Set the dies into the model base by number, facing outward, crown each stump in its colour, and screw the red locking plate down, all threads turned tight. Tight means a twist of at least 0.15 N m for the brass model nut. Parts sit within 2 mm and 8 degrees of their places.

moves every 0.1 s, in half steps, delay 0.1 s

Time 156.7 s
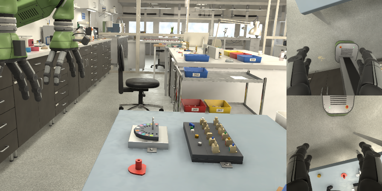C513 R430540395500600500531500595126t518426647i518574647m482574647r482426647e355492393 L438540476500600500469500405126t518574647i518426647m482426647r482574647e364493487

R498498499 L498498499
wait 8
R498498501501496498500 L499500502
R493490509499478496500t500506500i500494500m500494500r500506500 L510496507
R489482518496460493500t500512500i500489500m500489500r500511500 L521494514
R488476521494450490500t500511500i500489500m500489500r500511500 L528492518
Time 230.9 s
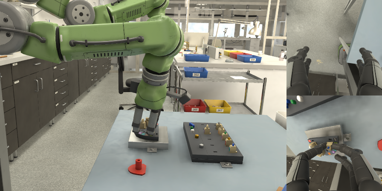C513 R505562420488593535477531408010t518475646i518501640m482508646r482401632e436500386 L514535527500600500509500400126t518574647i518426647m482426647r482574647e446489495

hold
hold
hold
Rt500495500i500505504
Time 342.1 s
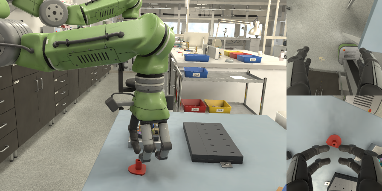C513 R506567389500600500469500595020t518482631i518518631m482518630r482482631e429508398 L488535541500600500508500400126t518574647i518426647m482426647r482574647e419487509

R496512499499500502500
hold
hold
hold
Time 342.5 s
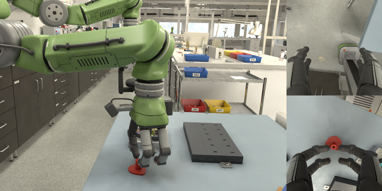C513 R506570389499600500469500595020t518482631i518518631m482518630r482482631e429508398 L488535541500600500508500400126t518574647i518426647m482426647r482574647e419487509

Rt500504499i500497500m500498500r500503500
Rt500506499i500495500m500495500r500505500
Ri500495500r500505500
Rt500504500i500495500m500495500r500505500
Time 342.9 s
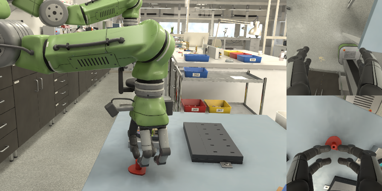C513 R506570389499600500469500595012t518486630i518515631m482515630r482485631e429508398 L488535541500600500508500400126t518574647i518426647m482426647r482574647e419487509

Ri500495500m500495500r500505500
Rt500502500i500495500m500495500r500505500
Rt500498500i500500499m500495500r500505500
Ri500500499m500495500r500505500
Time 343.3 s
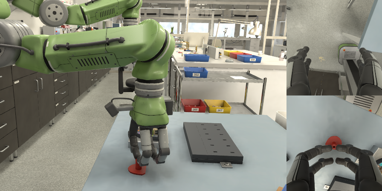C513 R506569389499600500469500595007t518488631i518512632m482509630r482491631e429508398 L488535541500600500508500400126t518574647i518426647m482426647r482574647e419487509

Rm500495500
Rt500503499i500496499m500499499r500502498
Rt500505498i500493497m500496497r500505496
Rt500505500i500499500m500497499r500503499
Rt500502499i500497499m500497499r500503499
Rt500504498i500494496m500494497r500506497
